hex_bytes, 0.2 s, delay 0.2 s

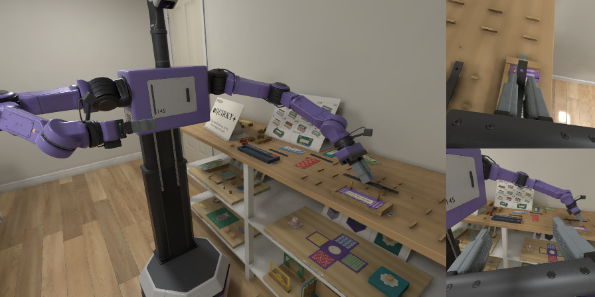R -239 178 692, 72 7 70, 69 -23 -69, 94. L 473 413 751, 39 72 -58, -83 0 -56, 15. Base. Camera 505, -2 35 94, 100 5 0

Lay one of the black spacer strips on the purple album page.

800800800800800800000800800800800800800FFF800800800
